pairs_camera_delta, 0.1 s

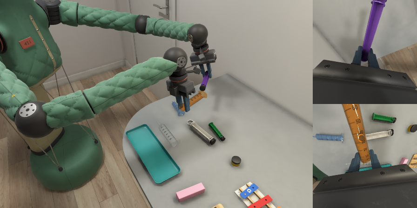R 112 13 913, 21 84 51, 62 29 -73, 28. L 247 -139 1084, 32 81 50, -88 6 47, 18. Camera 715, -5 -77 -64

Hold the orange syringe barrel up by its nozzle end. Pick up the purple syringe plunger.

R: position x=+1 y=-4 z=-2 rotation rx=-2.0 ry=-7.0 rz=-6.2 grip=-28 | L: position x=+3 y=-2 z=-4 rotation rx=+0.4 ry=+5.9 rz=+2.3 grip=-18
